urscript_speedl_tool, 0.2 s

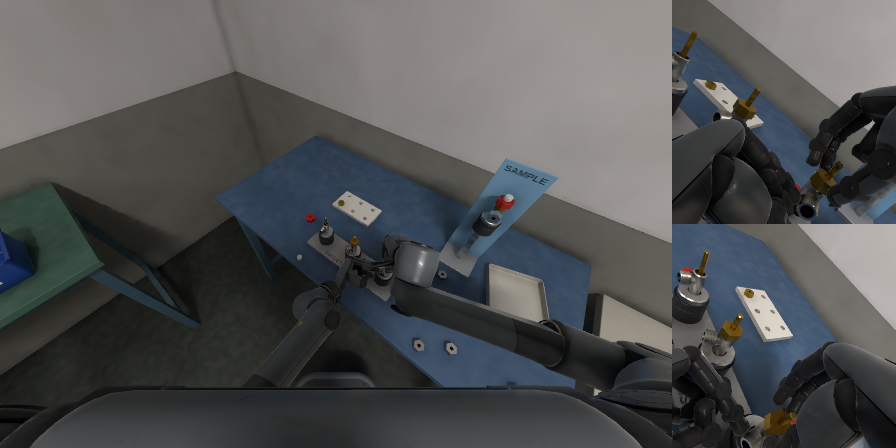R 149 572 310, 1 100 0, 12 0 99, 29, tips 16 24 124, 26 70 125, 6 69 125, -13 42 58. L 115 611 302, 96 26 9, 9 0 -100, 0, tips 23 -44 81, 23 -45 123, 6 -44 75, -13 -40 67. Base. Head 0 52. Camera 697, 0 79 62, 100 0 0

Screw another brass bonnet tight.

speedl(in_tool([0.001, -0.008, -0.006, 0.02, -0.01, -2.12]), a=5) # right
rq_move(169) # right
set_thumb([0.000, 0.000, 0.000]) # right
set_index([0.000, 0.000, 0.000]) # right
set_middle([0.000, 0.000, 0.000]) # right
set_ring([0.000, -0.003, 0.014]) # right
speedl(in_tool([0.000, 0.000, 0.000, 0.00, 0.00, 0.00]), a=5) # left
rq_move(255) # left
set_thumb([0.000, 0.000, 0.000]) # left
set_index([0.000, 0.000, 0.000]) # left
set_middle([0.000, 0.000, 0.000]) # left
set_ring([0.000, 0.000, 0.000]) # left
set_base([0.000, 0.000, 0.00])
set_head([0.00, 0.00])
